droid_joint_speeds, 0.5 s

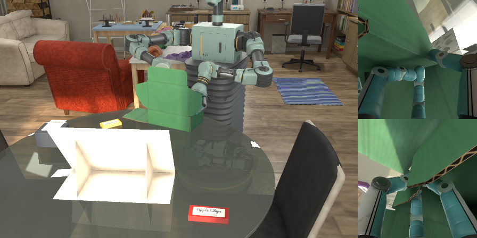R joints 93 31 -110 106 85 -80 17, 560 -135 45, 41 -1 -91, 1 100 0, 0, tips 0 -10 144, 2 4 145, -7 2 145. L joints 72 29 -83 116 67 -103 24, 565 70 86, 66 -9 -74, 8 100 -6, 24, tips 0 29 144, -10 -16 130, -12 -3 136. Torso joints 266. Base. Camera 2006 712 762, -82 -40 -41, -44 90 -2

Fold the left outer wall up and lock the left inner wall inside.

[0.04, 0.00, 0.01, 0.01, 0.05, -0.02, 0.00, 0.77, 0.000, 0.000, 0.000, 0.000, 0.000, 0.000, 0.000, 0.000, 0.000, -0.05, 0.04, -0.02, 0.02, -0.15, 0.07, -0.08, 0.94, 0.000, -0.001, 0.002, 0.002, -0.002, 0.005, -0.004, -0.003, 0.007, 0.000, 0.000, 0.000, 0.000]
